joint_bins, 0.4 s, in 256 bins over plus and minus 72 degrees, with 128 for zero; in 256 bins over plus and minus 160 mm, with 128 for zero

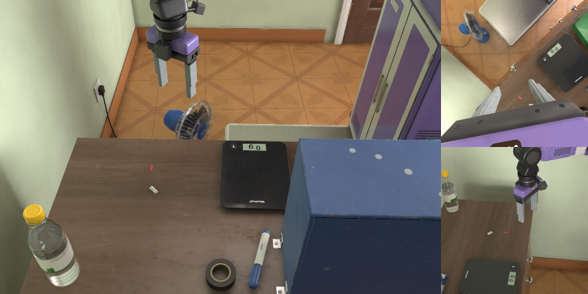R joints -17 87 -84 109 89 -97 67, 494 443 942, -1 -1 -100, -86 51 0, 72. Torso joints 363. Camera 375 1255 1563, 1 -70 -71, -100 -2 0

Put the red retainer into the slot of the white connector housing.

121 124 123 107 121 134 46 132 126
